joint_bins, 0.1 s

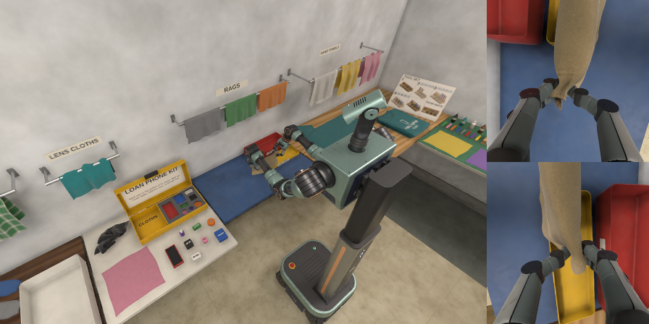R joints 32 -10 70 5 -88 4, 637 -105 882, 23 25 -94, 97 -2 24, 3, tips 0 -3 145, 12 12 150, -12 23 145. L joints 31 -10 73 4 -88 8, 633 101 881, 25 -24 -94, -97 -9 -24, 5, tips 0 6 144, 12 -10 150, -12 -23 144. Torso joints 763. Base. Camera -334 827 2072, 61 -40 -69, -57 -82 -3

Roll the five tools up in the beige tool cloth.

128 128 128 128 128 128 0 128 128 128 128 128 128 128 128 128 128 128 128 128 128 128 0 128 128 128 128 128 128 128 128 128 128 128 126 128
